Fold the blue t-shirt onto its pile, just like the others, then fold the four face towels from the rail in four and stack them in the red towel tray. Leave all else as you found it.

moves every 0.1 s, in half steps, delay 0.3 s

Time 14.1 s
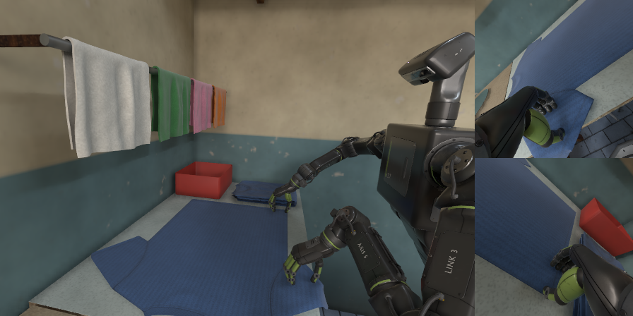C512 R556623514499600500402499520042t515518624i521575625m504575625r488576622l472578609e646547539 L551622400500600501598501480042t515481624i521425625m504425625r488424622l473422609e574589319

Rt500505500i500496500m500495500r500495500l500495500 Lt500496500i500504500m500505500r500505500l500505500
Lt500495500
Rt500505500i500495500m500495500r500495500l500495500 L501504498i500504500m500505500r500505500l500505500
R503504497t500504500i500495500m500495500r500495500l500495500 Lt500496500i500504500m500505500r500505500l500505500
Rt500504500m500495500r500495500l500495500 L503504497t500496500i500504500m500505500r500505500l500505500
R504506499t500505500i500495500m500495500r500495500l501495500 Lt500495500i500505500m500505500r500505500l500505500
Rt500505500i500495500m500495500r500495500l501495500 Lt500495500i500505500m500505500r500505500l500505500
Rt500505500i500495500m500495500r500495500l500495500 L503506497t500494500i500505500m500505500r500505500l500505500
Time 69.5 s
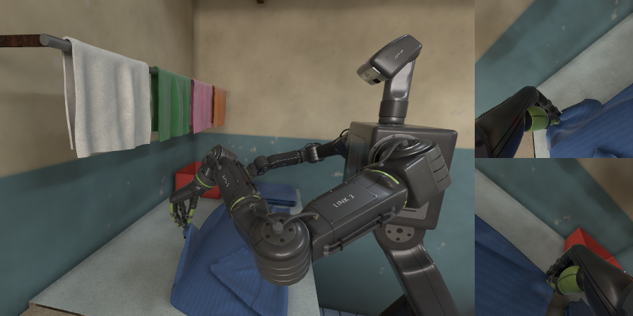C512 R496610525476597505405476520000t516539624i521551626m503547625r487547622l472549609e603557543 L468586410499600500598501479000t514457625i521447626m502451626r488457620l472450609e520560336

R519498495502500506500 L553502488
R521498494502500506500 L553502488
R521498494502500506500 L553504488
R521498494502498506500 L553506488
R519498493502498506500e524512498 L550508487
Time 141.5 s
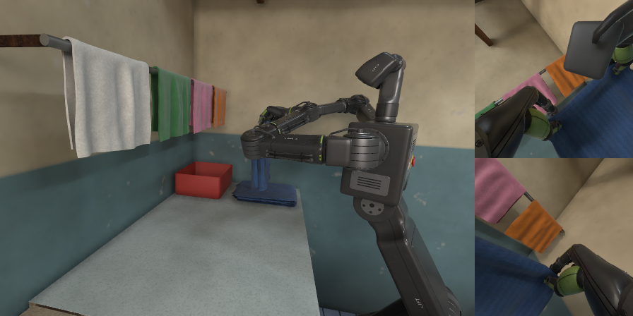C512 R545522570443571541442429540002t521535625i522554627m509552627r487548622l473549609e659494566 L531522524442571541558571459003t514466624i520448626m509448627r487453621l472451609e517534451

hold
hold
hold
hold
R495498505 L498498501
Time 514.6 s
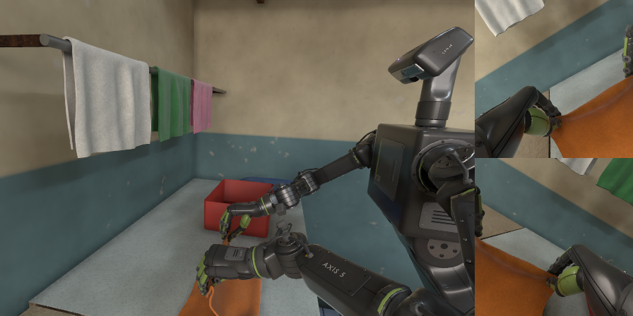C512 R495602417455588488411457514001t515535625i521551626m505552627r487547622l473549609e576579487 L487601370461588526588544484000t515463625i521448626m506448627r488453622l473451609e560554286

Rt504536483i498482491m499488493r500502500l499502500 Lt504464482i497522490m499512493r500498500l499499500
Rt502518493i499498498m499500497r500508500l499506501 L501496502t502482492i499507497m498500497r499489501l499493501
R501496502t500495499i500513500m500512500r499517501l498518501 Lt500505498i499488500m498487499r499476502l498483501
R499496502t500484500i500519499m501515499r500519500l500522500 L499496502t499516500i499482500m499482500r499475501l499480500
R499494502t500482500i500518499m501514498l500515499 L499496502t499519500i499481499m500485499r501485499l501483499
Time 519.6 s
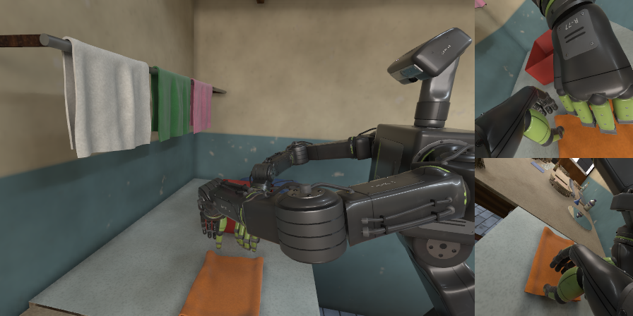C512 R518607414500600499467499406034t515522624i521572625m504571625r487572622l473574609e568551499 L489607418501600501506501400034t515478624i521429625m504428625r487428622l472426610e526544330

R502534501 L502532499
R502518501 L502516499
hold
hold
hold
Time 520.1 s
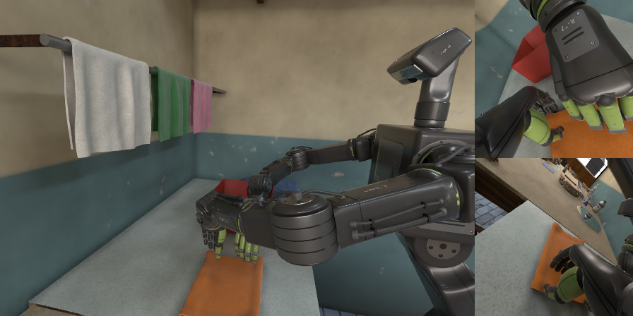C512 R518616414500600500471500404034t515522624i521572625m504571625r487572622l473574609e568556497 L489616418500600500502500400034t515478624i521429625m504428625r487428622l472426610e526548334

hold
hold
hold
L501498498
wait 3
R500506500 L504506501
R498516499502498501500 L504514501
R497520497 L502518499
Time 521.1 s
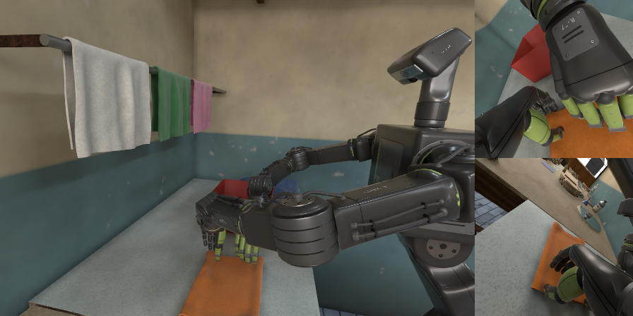C512 R518616414500600500470500404034t515522624i521572625m504571625r487572622l473574609e568556497 L488616418500600500502500400034t515478624i521429625m504428625r487428622l472426610e527549333

R497518497 L502514499
R498510499 L504508499
Re497496497
hold
hold
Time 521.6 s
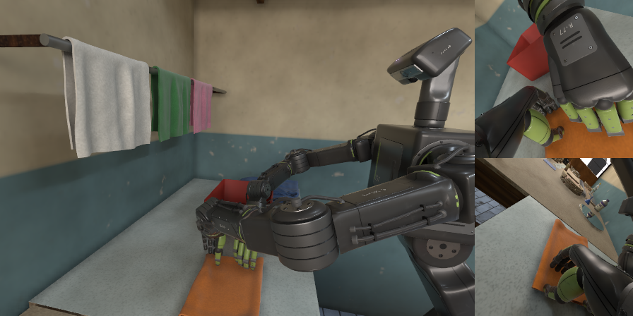C512 R516621413500600501471501404034t515522624i521572625m504571625r487572622l473574609e567558494 L488620418500600500502500400034t515478624i521429625m504429625r487428622l472426610e527551334

hold
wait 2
R504502499 L502502501
R504504499 L502504501
R502504501 L502504499
R502504501 L502506499
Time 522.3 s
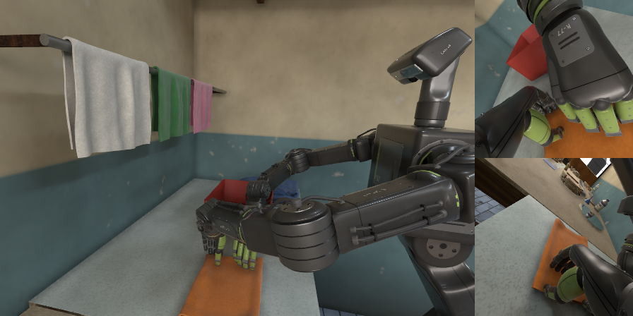C512 R516621413499600501471501404034t515522624i521571625m504571625r487572622l473574609e567557494 L489621417500600500502500400034t515478624i521429625m504429625r487428622l472426610e527551334

L502506499r500501500
Rt499500500m500501501 Lm500500501
R502504501 Lt500499500
Ri500500501 L502506499
hold
R502504501 Lm499499501
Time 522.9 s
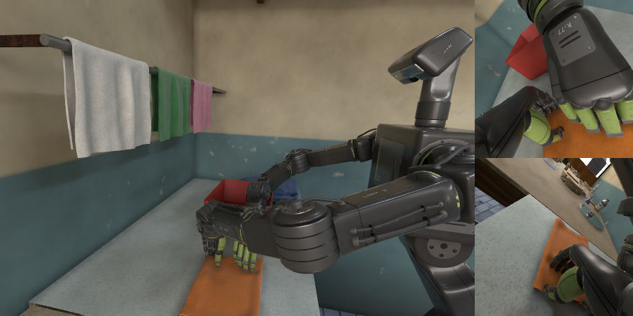C512 R516622413499600501471500404034t515522624i521571625m504571625r487572622l473574609e567558494 L488622418500600500502500400034t515478624i521429625m504430625r488429621l472426610e527552335

Rm499501500 Li501499500m499498501r500499500
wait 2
R502504499t500505500i500493500m500495500r500495500l500495500 L503506497t500494500i500504500m500505500r500504500l500504500
R499506498 L503506495t500495500
R499506496t500505500i500492499r500495500l500495500 L502506493t500495500i499505500m500505500r500504500l500505500
R501504498t500505500i500491499m500495500r500495500l500495500 L502506491t500495500i500505500m500505500r500504500l501506500
R501504498t500506499m500496500r500495500l500495500 L502506491t500495500i500505500m500505500r500504500l501506500
R501506498i500494499m500496500r500494500l500495500 L504506491t500494500i500505500m500505500r500504500l500506500
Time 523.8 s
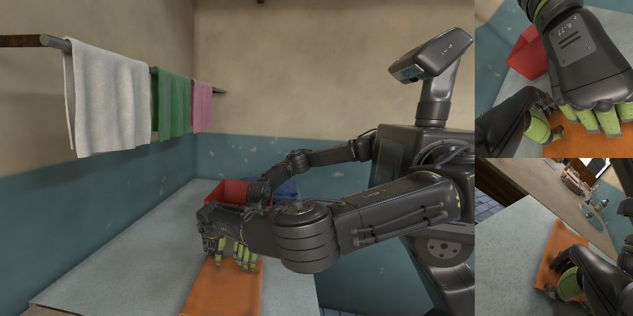C512 R516622412499600500471500404026t515525625i521566626m504566625r487567622l473569609e567558493 L488621417500600500502500400027t515475625i521432625m504433625r488432621l472430610e527552334

R501506498t501506499i500493499m500495500r500494500l500495500 L503506489t500494500i500506500m500505500r500504500l500506500
R501504496r500494500l500496500 L503508489t500493499i500506499m500505500r500504500l500506500
R501504496i500494500m500495500r500494500l500496500 L502508491t500493499i500507499m500505500r500504500l500506499
R501506498t500505500i500494500m500495500r500494500l500496500 L502508491t500493499i500507499m500505500r500504500l500506499
R501506498i500494500m500495500r500494500l500496500 L501506489m500505500r500504500l500506500
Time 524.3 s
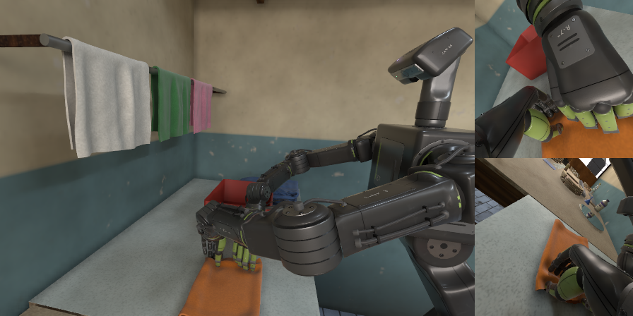C512 R516622411499600500471500404016t515529624i521559626m504560625r487559622l473562609e566558492 L489621416500600500502500400017t515470625i521437626m504439625r488437621l472439610e528552333

R501506496t500506500i500493499m500495500r500494499l500495500 L503508489t500499500i500506500m500501500r500504500
Rt500502499i500492498m500495500r500494499l500495500 Li499507499r500505500l500505500
R502504499m500495500l500495500 L502508493i499508499r500505500
Rm500495500l500495500 Lt500497499i499506499m500501500r500507500l500501500
Rt501506499i500499500m501500500l500496500 Lt501483495i499510496m501505498l501498500
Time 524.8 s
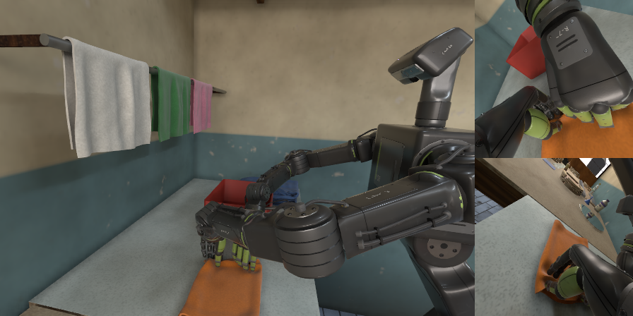C512 R515622410499600500471500404008t515530625i521552626m504553625r487550622l473555609e566558491 L489621415500600500502500400010t515467625i522442627m504442626r487443622l472448609e528552332

Rt502519495i499493497m501498498 Lt503470488i499517492m501508496l501498500
Rt504532488i499486493m501494496 L502506493t505463482i499521490m501510496r500503499
R502504501t505539482i498481491m500491495 Li498520490m500508496
Lm500508497l500501500
Rm501491495 L501506498500500500500i499522490r501502500
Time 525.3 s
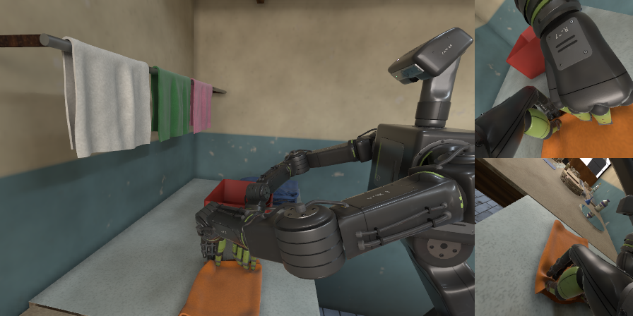C512 R515622409499600501471500404002t515532625i520548625m504550625r487548622l472549609e566558491 L489621414500600500502500400000t516461624i522447626m504446624r487449622l473449609e528552332

Rt506539481i498481490m502490495 Lt504468483m501508496l500502500
Ri498480490 Lm501508496r500502500
Lt504467483m501509496r500502500
L501504496l500501500
R502498499 L501500496i499522490
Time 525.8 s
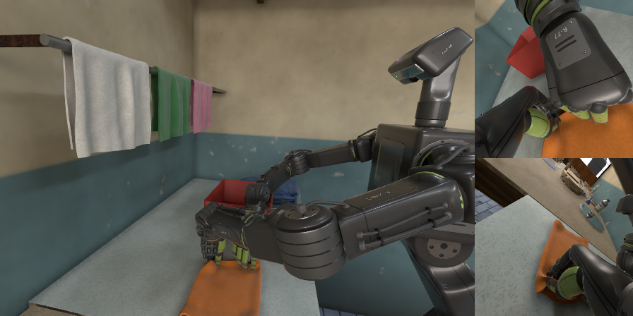C512 R515622410499600501471501404000t515534624i521549625m502549624r487548622l473549609e566558491 L489621414500600501502501400000t515460623i520447626m504447624r488451622l473450609e528552332

R501488498 L501492496
R501478496 L500480494t504467482
R501468496 L500468492i499523489
R502460493 L500460494500502500500
R502456493498502501500m503490495 L503458495
R500456494 L501456496
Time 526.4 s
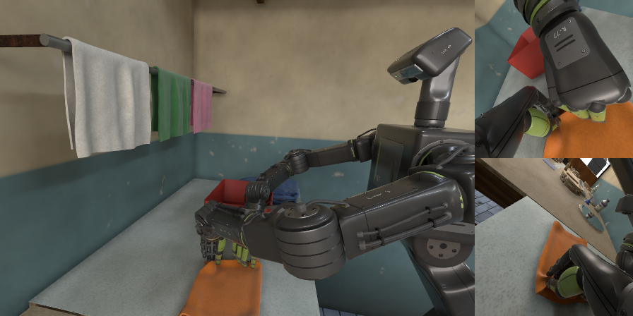C512 R515619409500600501471501404000t515534624i521549625m502549625r487547621l473549609e565556491 L488619413500600500502500400000t515459624i520446626m505447625r487452622l473451609e528550330

R501460496 L501458496
R501462496 L501462496
R501466496 L501466496
R501472496 L501472498e498482499
R501480498 L502480499
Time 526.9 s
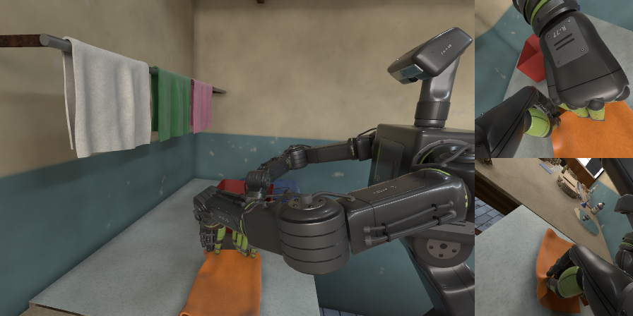C512 R515608407499600500471500404000t515534624i521549625m502549625r487547621l473549609e564552492 L488608412500600500501500400000t515459624i520446626m505447625r488453622l473451609e527545327

L502490499
R502496501
hold
hold
hold
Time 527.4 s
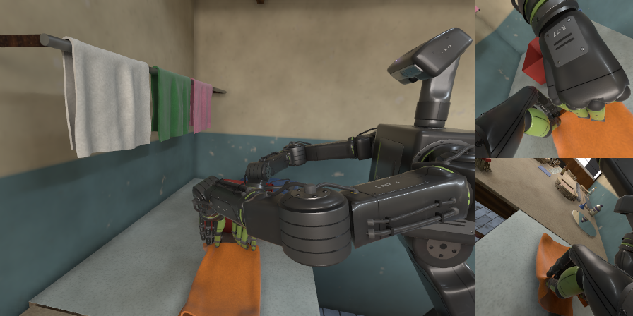C512 R514603407499600500471500404000t515534624i521549625m502549625r487547621l473549609e563550492 L488603411500600500501500400000t515459624i520446626m505447625r488453622l473451609e527542326

R504504501 L503504503
R505510503 L503510503
R503520503502500499500e499504496 L503518505
R503526505 L503524505
R505528505 L503530505501500502500
R505532505 L503530505
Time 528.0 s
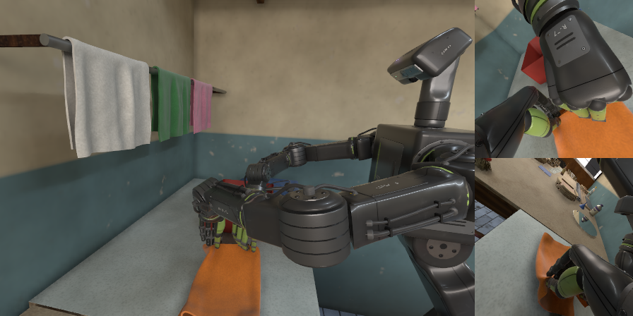C512 R514607407500600501471501404000t515534624i521549625m502549625r487547621l473549609e563550492 L488606412500600500501500400000t515459624i520446626m505447625r488453622l473451609e527544327

R503534505 L503530505
R503534505 L503532505
R503530505 L503530505
R505526505 L505526505
R503518505 L503520503
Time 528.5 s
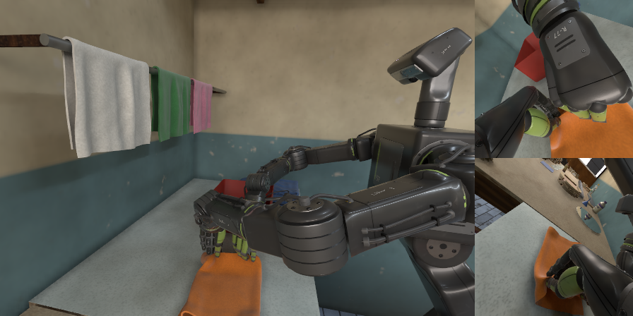C512 R515616408500600501471501404000t515534624i521549625m502549625r487547621l473549609e564555491 L488616413500600500501500400000t515459624i520446626m505447625r488453622l473451609e528549329

R503514505 L503514503
hold
Rt505539481 L502500501
hold
hold
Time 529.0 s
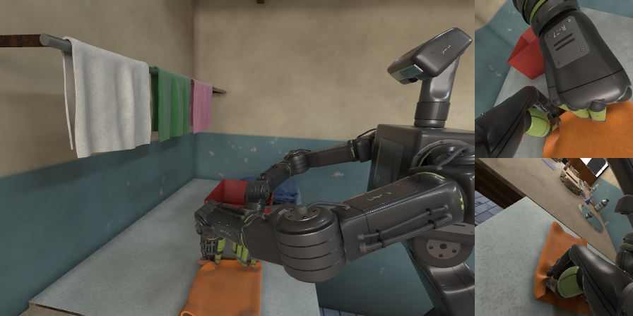C512 R515620409500600501471501404000t515534624i521549625m502549625r487547621l473549609e565558491 L488620414500600500501500400000t515459624i520446626m505447625r488453622l473451609e528552331

R502498501500498500500t505538482m503490495 L503496503t504468483i499523490m500509496
R503498505t503527489i499489495m502496497r500505501l499505501 L503496505500498500500t503478490i499514494m500503498r499495500l499495501
R505498505t501506498i500506500m502510500r500511501l498513501 L502498506t500499498i500498498m499492500r500490500l498485501
R505496505t500491500i500519500m501519501r499520500l499519500 L502498506t500514501i501487500m500485501r500483500l500479500
R505496505t500488500i500519500m501513500r500514500l499517500 L502496506t500517501i501486499m500485501l501484499
R503496505t500486500i500516499m501513500r501508499l501510499 L502496506t500517502i501487500m500490501l501492499
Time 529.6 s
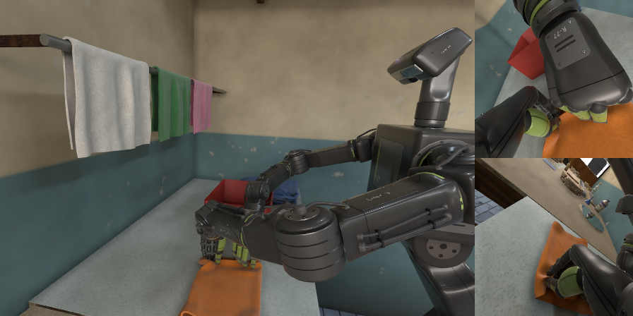C512 R515620410500600501472501404002t515535624i521551626m503552625r487552622l472554610e566558492 L488620415500600500502500400000t515459623i520445626m504445624r487448622l471445610e528552331

R502498506t500494500i500506500m501506500r501506500l501505499 Lt500507500i500495499m500497500r500493500l501497499
R503498505t500499500i500501500m500503500 L503498503t500501500i500499500r500495500
R504498507r500503500 L503498505l500499500
R504498507 L504496507
R503496505 L502496506
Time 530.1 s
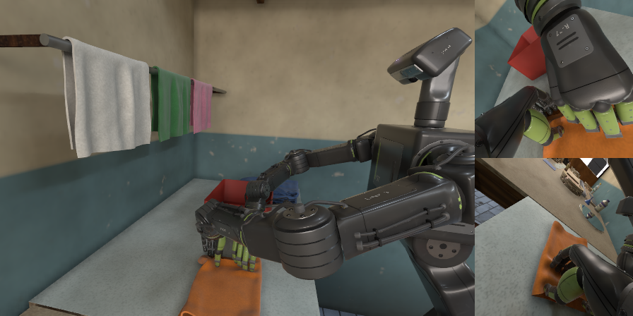C512 R516620411500600501472501404033t515523624i521571625m504570625r488570622l472572609e566558493 L488620416500600500502500400031t515476624i521431625m504431625r487432622l473429609e528552332

R505496503501498502500 L502496506
Le498496507
R502498501
hold
hold
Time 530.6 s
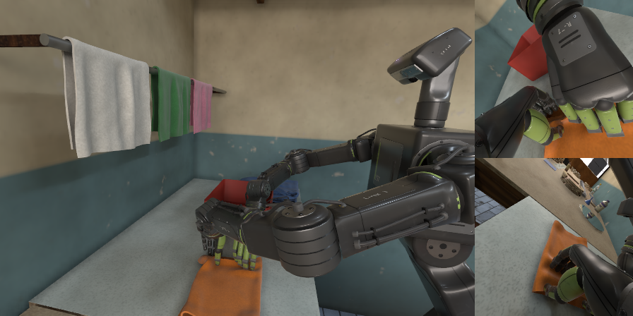C512 R516620412499600501472501404031t515524624i521570625m504570625r488570622l472572609e567558494 L488620417500600500502500400030t515476624i521431625m504431625r487431622l472428609e527552333

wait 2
R501498502t500499500i500501500m500501500r500502500l500502500
R497498505499502498500
R497498505 L502498499499500498500
R497498505
R497496505498502501500
R497496505
